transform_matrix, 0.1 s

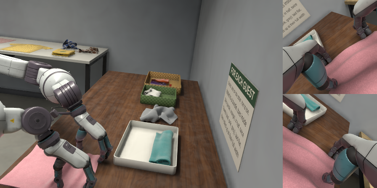R 956 -244 822, -3 -1 -100, 100 5 -3, 60, tips 21 17 153, 30 98 154, 5 98 154. L 958 -64 822, -3 0 -100, -100 9 3, 60, tips 21 -18 153, 30 -98 155, 6 -98 154. Base. Camera 1219 -923 1402, -10 94 -33, 99 14 9
right matrix: -0.047 0.998 -0.032 0.956 0.999 0.047 -0.007 -0.244 -0.006 -0.032 -0.999 0.822; gripper: 0.060; thumb: 0.021 0.017 0.153; index: 0.030 0.098 0.154; middle: 0.005 0.098 0.154
left matrix: -0.093 -0.995 -0.034 0.958 -0.996 0.093 -0.001 -0.064 0.004 0.034 -0.999 0.822; gripper: 0.060; thumb: 0.021 -0.018 0.153; index: 0.030 -0.098 0.155; middle: 0.006 -0.098 0.154
base: 0.000 0.000 0.000

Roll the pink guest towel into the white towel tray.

right matrix: -0.047 0.998 -0.032 0.956 0.999 0.047 -0.007 -0.244 -0.006 -0.032 -0.999 0.821; gripper: 0.051; thumb: 0.021 0.022 0.153; index: 0.030 0.093 0.154; middle: 0.005 0.093 0.154
left matrix: -0.093 -0.995 -0.036 0.958 -0.996 0.093 0.000 -0.064 0.004 0.036 -0.999 0.821; gripper: 0.051; thumb: 0.021 -0.023 0.153; index: 0.030 -0.093 0.155; middle: 0.006 -0.093 0.154
